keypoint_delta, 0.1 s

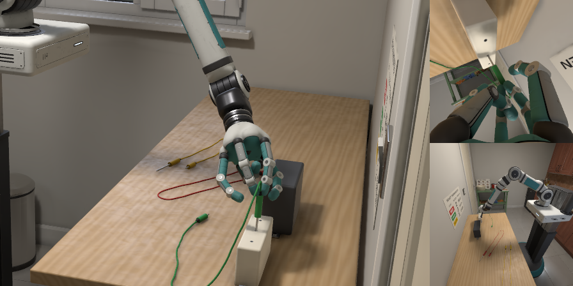R 112 502 1265, 23 58 -78, 17 -81 -55, 20, tips 0 28 100, 33 -11 146, 6 11 148, -8 11 149, -33 -11 146. Camera 658, 2 31 95, 100 -6 0

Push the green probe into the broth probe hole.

R499505496504490494499516511t500500500i501500500m491492496r513495494l500500500
